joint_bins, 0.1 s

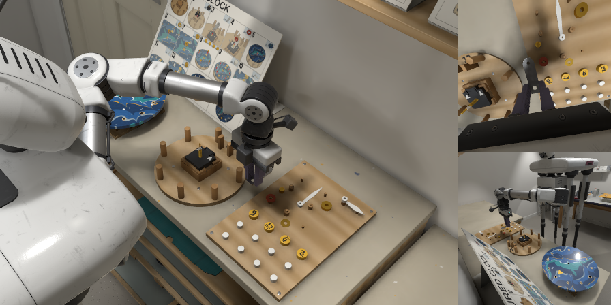R joints -62 105 79 122 72 91 118, 632 -14 88, 0 0 -100, -1 -100 0, 19. Torso joints 586. Base. Camera 17 -582 1020, 48 51 -72, 74 -67 2

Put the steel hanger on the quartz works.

115 126 124 127 127 133 141 21 128 128 128 128
